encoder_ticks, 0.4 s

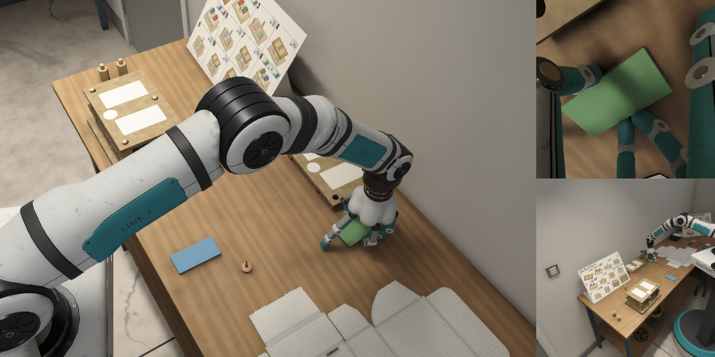R joints -23 68 65 0 47 85, 675 256 15, 0 0 -100, 46 -89 0, 37, tips 0 -49 146, 96 -32 143, 8 12 145, -8 13 144, -93 -31 143. Torso joints 802. Base. Camera 306 -334 984, 15 62 -77, 98 -19 4
1791,2821,2790,2048,2580,3017,37,0,-49,146,96,-32,143,8,12,145,-8,13,144,-93,-31,143,802,0,0,2048

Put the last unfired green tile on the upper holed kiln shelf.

1760,2722,2884,2049,2584,3047,20,0,-39,144,99,-33,140,6,3,141,-7,6,142,-90,-29,145,802,0,0,2048
